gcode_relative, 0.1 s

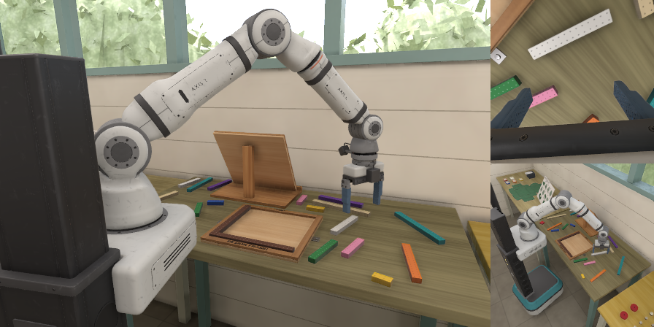R 397 -530 97, 1 -2 -100, 65 -76 2, 108. Base. Camera -539 -412 440, 94 23 -24, 23 -97 -2

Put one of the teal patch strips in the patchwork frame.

G91 G1 X10.8 Y-21.4 Z5.8 A-0.3 B-0.4 C-2.5 S108.1
